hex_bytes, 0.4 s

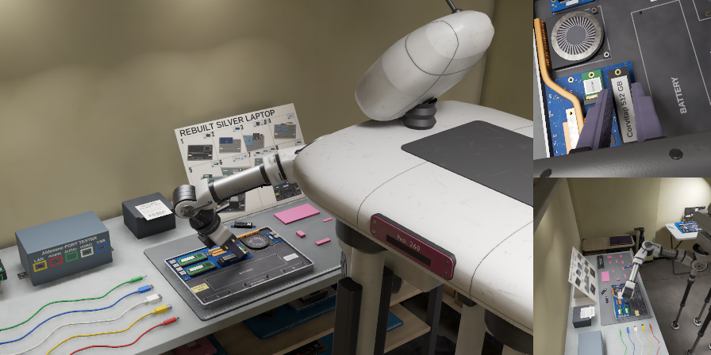R -83 915 1426, 50 81 29, 52 -1 -85, 20. Base. Camera 962, 0 44 90, 100 0 0

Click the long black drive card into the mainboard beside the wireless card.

7D6800841800800800FFF800800800
